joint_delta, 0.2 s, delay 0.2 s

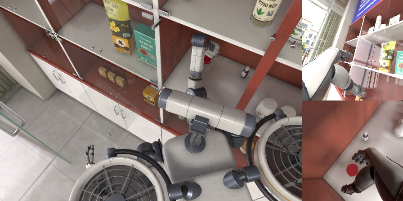R joints 73 -18 15 80 -61 -115 97, 565 -239 1514, 68 3 -74, -37 -85 -37, 80, tips 15 -1 124, 21 94 125, 4 94 125, -12 95 122, -28 96 107. L joints -42 10 52 83 -16 71 102, 210 426 1278, 90 -42 -12, -37 -59 -72, 96, tips 15 11 124, 21 -104 125, 4 -104 125, -13 -105 122, -28 -103 103. Torso joints 936. Camera -223 168 2466, 49 -5 -87, -21 -98 -6

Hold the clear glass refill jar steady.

R574498631383355500393501t500500500i500500500m500500500r500500500l501500500 L496500395498435459526500t500500500i500500500m500500500l500500500 T499
